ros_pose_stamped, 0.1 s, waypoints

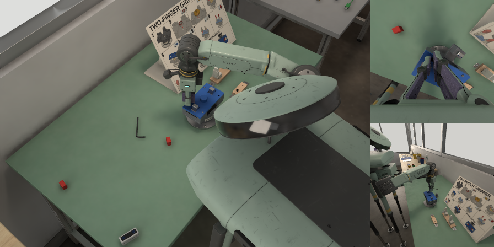R 560 -134 122, 0 0 -100, 69 -73 0, 6. Base. Camera -106 454 1173, 45 -39 -80, -65 -76 0
pose: {position: {x: 0.5597, y: -0.1339, z: 0.1216}, orientation: {x: 0.929, y: 0.369, z: 0.000, w: 0.001}}
gripper: {position: 0.0056}
base: {forward: 0.0000, left: 0.0000, turn_left: 0.000}

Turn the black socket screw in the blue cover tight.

pose: {position: {x: 0.5593, y: -0.1344, z: 0.1216}, orientation: {x: 0.936, y: 0.351, z: 0.000, w: 0.002}}
gripper: {position: 0.0070}
base: {forward: 0.0002, left: 0.0003, turn_left: -0.001}
